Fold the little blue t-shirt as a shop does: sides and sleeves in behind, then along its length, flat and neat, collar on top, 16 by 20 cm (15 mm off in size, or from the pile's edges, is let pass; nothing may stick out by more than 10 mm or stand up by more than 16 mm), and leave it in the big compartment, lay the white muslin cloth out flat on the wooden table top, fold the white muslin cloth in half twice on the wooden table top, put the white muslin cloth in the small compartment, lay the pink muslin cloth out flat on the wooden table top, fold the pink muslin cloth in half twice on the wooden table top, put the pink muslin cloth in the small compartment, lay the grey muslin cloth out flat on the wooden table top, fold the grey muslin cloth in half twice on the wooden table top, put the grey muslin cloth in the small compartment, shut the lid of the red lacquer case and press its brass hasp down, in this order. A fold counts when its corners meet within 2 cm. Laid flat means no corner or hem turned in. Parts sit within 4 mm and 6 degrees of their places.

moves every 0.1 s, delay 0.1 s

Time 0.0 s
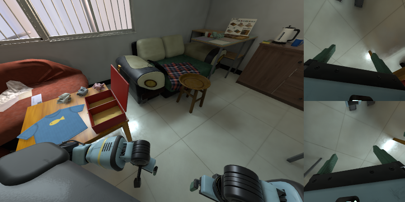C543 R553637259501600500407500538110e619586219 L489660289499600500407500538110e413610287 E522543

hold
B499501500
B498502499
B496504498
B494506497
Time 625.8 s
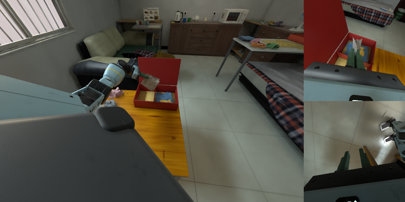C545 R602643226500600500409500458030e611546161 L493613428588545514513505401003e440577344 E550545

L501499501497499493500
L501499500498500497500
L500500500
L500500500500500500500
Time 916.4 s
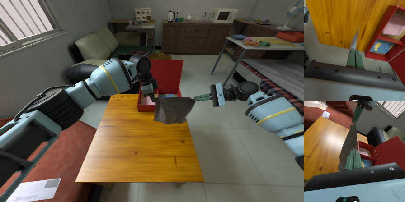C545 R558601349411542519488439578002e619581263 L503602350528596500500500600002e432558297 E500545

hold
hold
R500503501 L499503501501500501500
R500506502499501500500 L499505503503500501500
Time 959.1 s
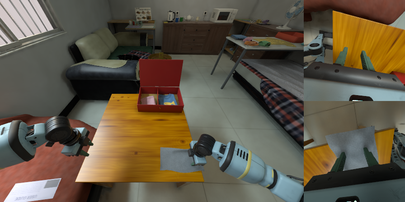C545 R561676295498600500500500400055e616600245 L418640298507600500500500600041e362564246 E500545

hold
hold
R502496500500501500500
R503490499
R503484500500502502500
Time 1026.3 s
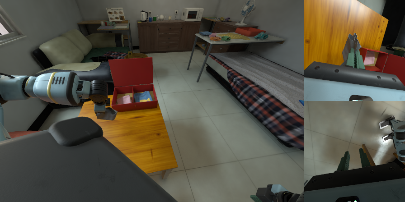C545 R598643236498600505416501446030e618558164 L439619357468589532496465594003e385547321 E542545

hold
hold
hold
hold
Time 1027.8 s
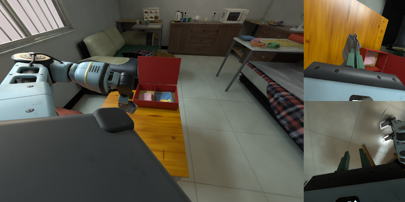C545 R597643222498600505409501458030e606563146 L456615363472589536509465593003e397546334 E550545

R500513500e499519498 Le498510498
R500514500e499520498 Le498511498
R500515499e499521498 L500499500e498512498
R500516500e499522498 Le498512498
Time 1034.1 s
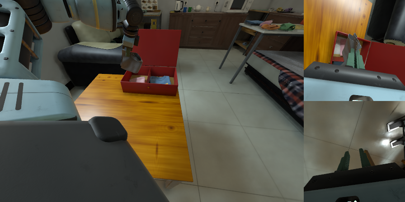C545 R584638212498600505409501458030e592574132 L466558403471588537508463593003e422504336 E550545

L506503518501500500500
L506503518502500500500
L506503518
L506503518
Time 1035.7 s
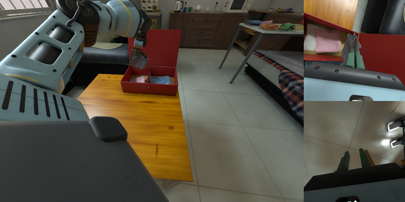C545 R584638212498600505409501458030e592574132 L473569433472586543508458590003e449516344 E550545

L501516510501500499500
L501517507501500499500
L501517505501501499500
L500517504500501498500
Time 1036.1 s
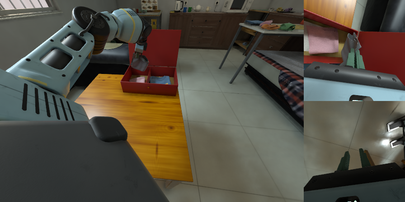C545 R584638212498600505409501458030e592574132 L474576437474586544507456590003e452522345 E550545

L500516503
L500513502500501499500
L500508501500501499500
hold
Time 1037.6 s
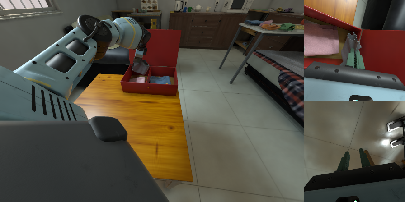C545 R584638212498600505409501458030e592574132 L474583438476586544508456589003e452525346 E550545

L499506500
L499507500500501498500
L498508500501502498500
L498508500501501498500
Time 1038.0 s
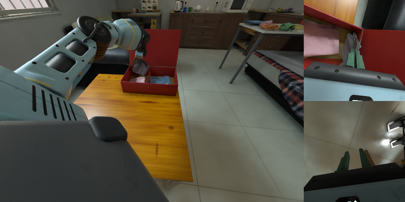C545 R584638212498600505409501458030e592574132 L474586438479587545508456589003e449525346 E550545

L498507499500501497500
L498507499500502497500
L496505499501502497500
L496504497501502496500
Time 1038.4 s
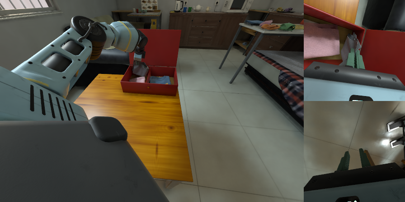C545 R584638212498600505409501458030e592574132 L473589438483587546508454589003e445525346 E550545

L495504496501502496500
L495504495501502496500
L495504494501501496500
L496504494501501496500
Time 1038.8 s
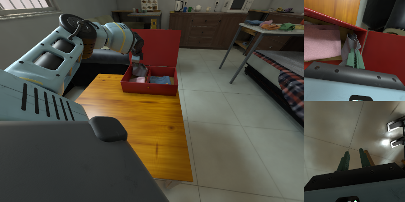C545 R584638212498600505409501458030e592574132 L470590436490587548508452587003e436523346 E550545

L496504494501502497500
L495503494501502498500
L495503493501501498500
L496503493501501497500
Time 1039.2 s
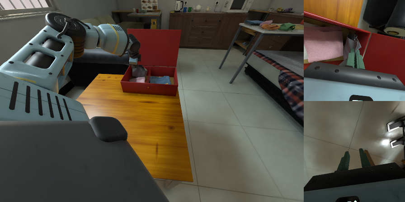C545 R584638212498600505409501458030e592574132 L468592434494586550507450586003e429523345 E550545

L497503493501502497500
L497504492
L498504492501500498500
L499503493501499498500
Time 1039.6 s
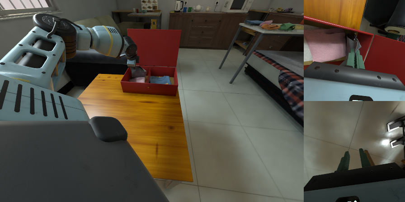C545 R584638212498600505409501458030e592574132 L467594430498586551507449586003e422523343 E550545

L499503493500498499500
L500503492500497500500
L500503492501497500500
L500504493501497500500
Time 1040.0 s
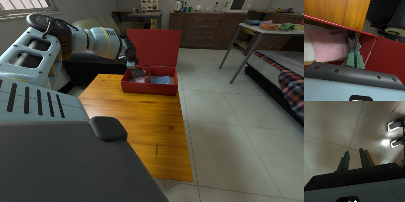C545 R584638212498600505409501458030e592574132 L467595427498585552504448585003e420523343 E550545

L500503495
L501501497500499500500
L501500498500499500500
hold
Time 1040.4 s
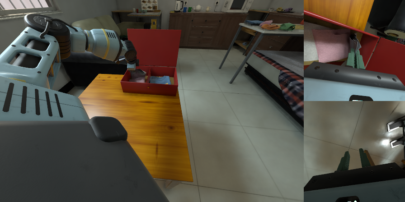C545 R584638212498600505409501458030e592574132 L467596425496585553501447585003e420523343 E550545

hold
hold
L500501499
L500502497500499500500
L500503494
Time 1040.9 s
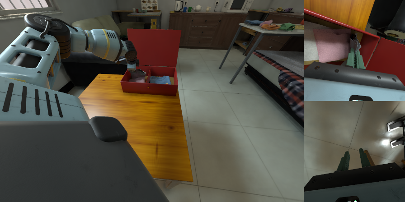C545 R584638212498600505409501458030e592574132 L467596424496585553501447585003e420523343 E550545

L500503493500499500500
L500503492500498500500
L500503491
L500504491500499500500
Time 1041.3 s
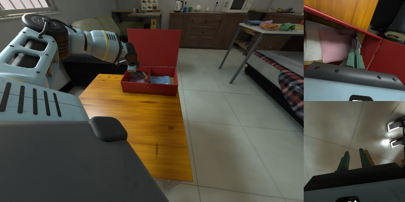C545 R584638212498600505409501458030e592574132 L467598421495585553499447585003e418523342 E550545

L499505492
L499505492
L499504492500500499500
L499504491
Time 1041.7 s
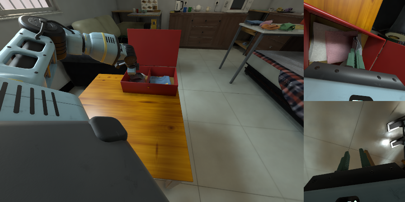C545 R584638212498600505409501458030e592574132 L467600417495585553498447585003e415524341 E550545

L499505491
L499506492499500499500
L499505493499501499500
L498505493498501499500
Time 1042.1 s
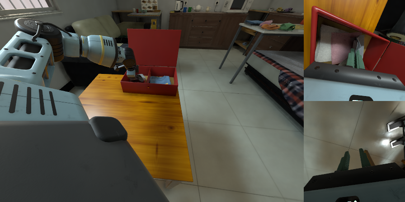C545 R584638212498600505409501458030e592574132 L466602414496585552498448585003e412526341 E550545

L498505492497501499500
L499505492
L499505494498501500500
L499504495498501500500
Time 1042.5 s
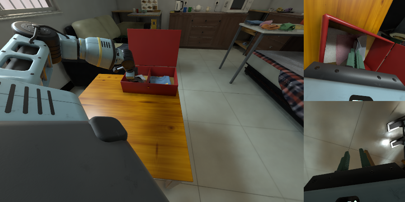C545 R584638212498600505409501458030e592574132 L466604411498587549499450587003e410527340 E550545

L499503496
hold
hold
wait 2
L500501499499501500500
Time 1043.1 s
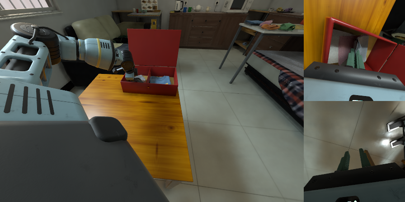C545 R584638212498600505409501458030e592574132 L465605410498587549500451587003e410528340 E550545

L499502498
L499502497498500499500
L499503495497499500500
L499504495496500500500
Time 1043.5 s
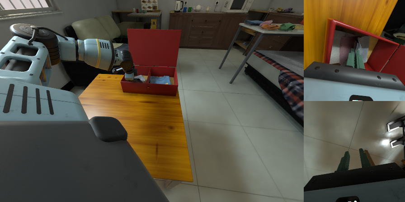C545 R584638212498600505409501458030e592574132 L465606408498589546500454589003e409528340 E550545

L499504495496500500500
L498503496
L499501497499500500500
L500501498499500500500
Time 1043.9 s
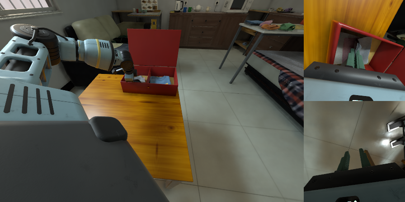C545 R584638212498600505409501458030e592574132 L465607406498590543500457590003e409529339 E550545

hold
hold
hold
L499500500500500500510
L500500500500500500504
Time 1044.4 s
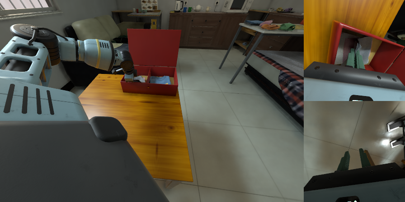C545 R584638212498600505409501458030e592574132 L464607406498591542500458591006e409529339 E550545

L500500500500500500503
hold
L500500500500500500505
hold
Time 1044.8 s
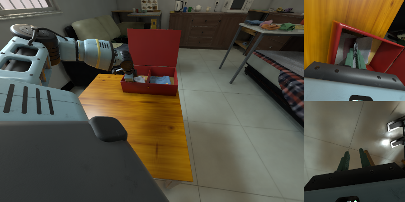C545 R584638212498600505409501458030e592574132 L465607406498591542500458591014e409528339 E550545

hold
hold
L499498498
L498496497499500500500
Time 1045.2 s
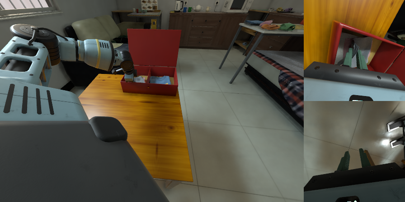C545 R584638212498600505409501458030e592574132 L464607406498591542500458591014e408529339 E550545

L498493495
L498490494499500500500
L499488494499500500500
L499488495498500500500
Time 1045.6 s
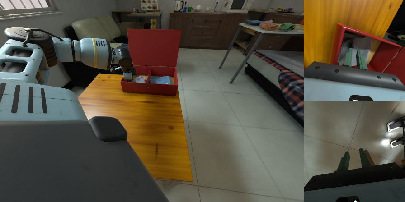C545 R584638212498600505409501458030e592574132 L464603404498591541500459591014e405530338 E550545

L500487496498500500500
L500487497498500500500
L501487499497500500500
L501487500497500500500
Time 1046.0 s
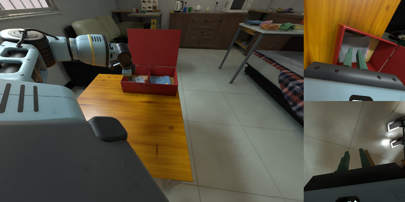C545 R584638212498600505409501458030e592574132 L464597402499593537500463593014e404530337 E550545

L502486501497500500500
L502487502496500501500
L503487503496500500500
L503487503497500500500
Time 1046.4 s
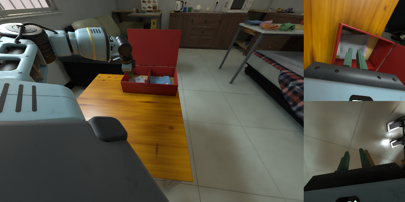C545 R584638212498600505409501458030e592574132 L465591403499595532500468595014e406526338 E550545

L503488504497500500500
L504489504497500500500
L503491504497500500500
L502494503
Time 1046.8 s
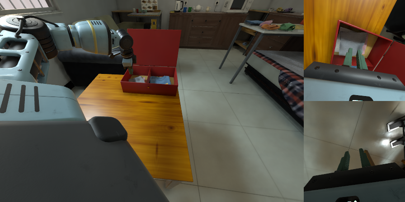C545 R584638212498600505409501458030e592574132 L466586405499596528500472596014e410522339 E550545

L501497501
hold
hold
hold
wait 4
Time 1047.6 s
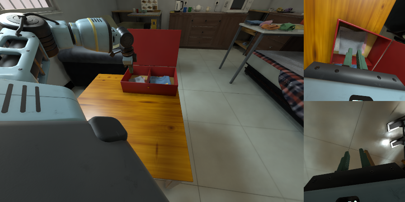C545 R584638212498600505409501458030e592574132 L466586405499596528500472596014e410522339 E550545

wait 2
L501499499
L503498496
L505496493
L506495490500500500503
L507494489
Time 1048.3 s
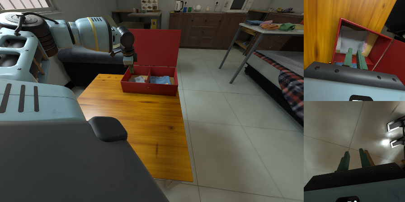C545 R584638212498600505409501458030e592574132 L468584402499596528500472596017e410521338 E550545

L507494488
L508494488
L508494488
L507494489
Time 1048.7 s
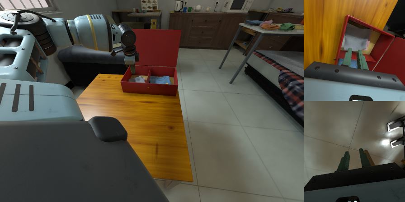C545 R584638212498600505409501458030e592574132 L472581397499596528500472596017e409520338 E550545

L506495490
L505496492
L504497495
L502498497
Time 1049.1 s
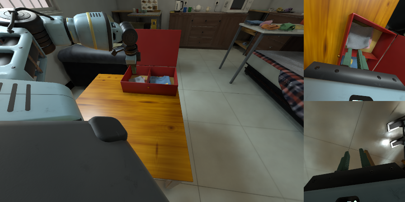C545 R584638212498600505409501458030e592574132 L474580393499596528500472596017e409519338 E550545

hold
hold
hold
R500498500 L500499500e502495500
R500494500e497498499 L500494500e502489499
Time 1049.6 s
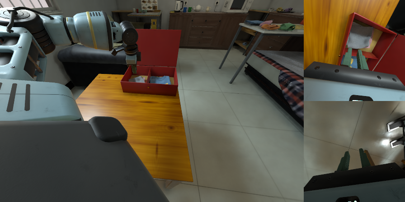C545 R584638212498600505409501458030e592574132 L474580393499596528500472596017e409518337 E550545

R500489500e494496499 L500488500e502483498
R500484500e493490499 L500483500e502477498
R501478500500499499500e493484499 L500478500e502472497
R500474501e494481499 L500474500e502469496
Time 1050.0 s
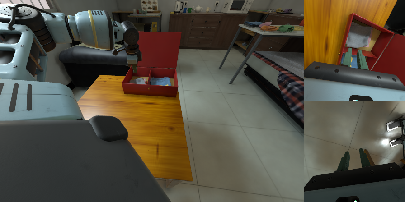C545 R586639213499600505409501458030e591576133 L476580395499596528500472596017e412515338 E550545

R500474500500500500500e495481499 L499473499e502470496
R501476500e495481499 L500476500e501473497
R500480500e495482499 L500480500e502474498
R500480501e495482500 L500481500e502474497
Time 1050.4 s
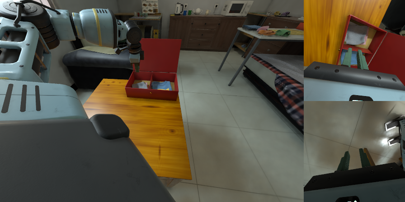C545 R590639216499600506409501458030e592579136 L479580397499596528500472596017e416514339 E550545

R500479500e496481500 L500480500e502475498
R500479500e496481499 L500479500e502476498
R500481500e496482499 L500480500e502477498
R500481500e496483499 L500481500e502478498
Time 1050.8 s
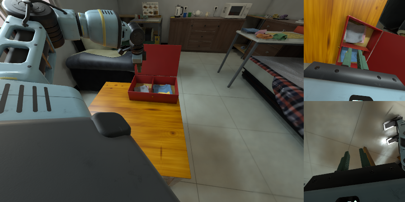C545 R592640218499600506409502458030e593581138 L481581399499596528500472596017e420513340 E550545

R500480500e496482499 L501480501e502477498
R500480500e496482500 L501480500e502477498
R500479500e497482500 L500479500e501477498
R500480500e497482500 L500480500e501479498
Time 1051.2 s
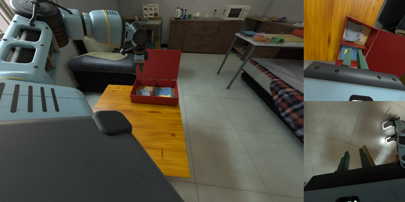C545 R595641220499600505409501458030e594583140 L484582401499596528500472596017e423513341 E550545

R500481500e497483500 L500481500e501480499
R500481500e497483500 L500481500e502479498
R499480500e497483500 L500480500e502479498
R499481500e497484500 L500481500e502480499
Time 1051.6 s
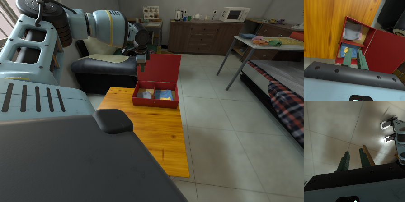C545 R596641222499600505409501458030e594584142 L486582403499596528500472596017e426513342 E550545

R500485500e496486500 L500485500e502482500
R500490500e496489500 L500491500e502486500
R500495499500500501500e497495500
R499499499
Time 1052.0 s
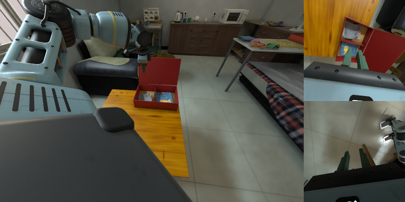C545 R598643223499600505409501458030e594587143 L487584404499596528500472596017e428515344 E550545

hold
hold
hold
hold
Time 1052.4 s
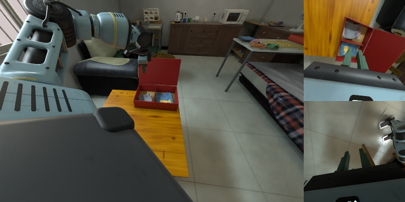C545 R598643223498600505409501458030e594587143 L487584404499596528500472596017e428515343 E550545

B500499501
B501497502
B502495504
B503493506
B504490508
